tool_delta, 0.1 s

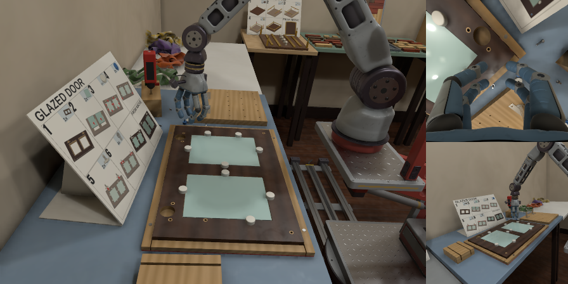R -48 471 920, -5 100 -5, -71 0 71, 31, tips 19 -24 147, 18 24 147, -18 24 147, -18 -24 147. Base. Camera 1356, 3 53 85, 100 -5 0

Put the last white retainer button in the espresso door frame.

R490523501499500520501t500500500i500500500m500500500r500500500 B500500500
